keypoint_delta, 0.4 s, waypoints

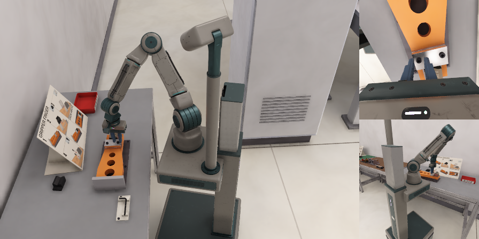R -364 1248 1278, -1 100 1, -99 -1 12, 22. Base. Camera 1356, -2 66 75, 100 4 0

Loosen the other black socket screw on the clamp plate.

R482497500478501466524501531 B500500500
